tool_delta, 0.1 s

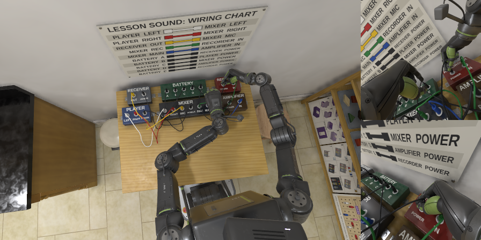R 245 1065 450, -58 78 -24, -38 0 92, 0, tips 12 43 124, 21 49 125, 6 45 62, -10 43 56, -22 41 51. L 169 993 349, -6 87 48, 11 49 -87, 6, tips 15 -32 124, 16 -62 125, 7 -43 75, -10 -40 66, -21 -39 60. Base. Camera 1965, 0 98 21, 100 0 0

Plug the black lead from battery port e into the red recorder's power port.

R500500501t502504499i497497499m500500502r500500501l501500501 L500500500500500500501t500500500i500500500m500500500r500500500l500500500 B500500500
